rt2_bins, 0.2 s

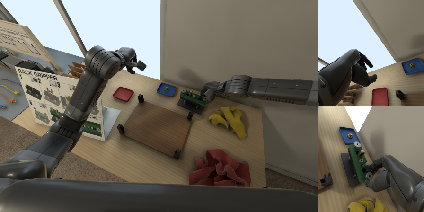R 479 -233 99, 0 -1 -100, 96 28 0, 21, tips 16 28 125, 24 64 126, 7 64 126, -10 41 58, -21 40 53. L 522 129 257, 35 -6 -93, -93 11 -36, 13, tips 15 -27 124, 15 -66 125, 6 -44 74, -10 -40 66, -21 -39 60. Base. Head 2 55. Camera 69 1 622, 56 2 -83, 4 -100 0

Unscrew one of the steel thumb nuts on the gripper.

0 128 129 128 128 128 72 189 128 127 128 128 129 128 128 129 128 128 128 128 128 128 128 128 128 128 128 128 128 220 128 128 128 128 128 128 128 128 128 128 128 128 128 128 128 128 128 128 128 128
